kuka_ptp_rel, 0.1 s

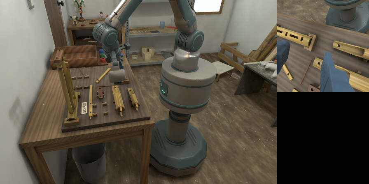R joints -25 29 103 -16 75 32, 449 128 926, -27 -42 -87, -8 91 -41, 58. Torso joints 100. Base. Camera 539 956 1356, -18 -81 -56, -98 20 2

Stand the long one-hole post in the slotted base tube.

PTP_REL {A1 -0.60, A2 0.31, A3 -0.43, A4 1.22, A5 -1.62, A6 6.93}
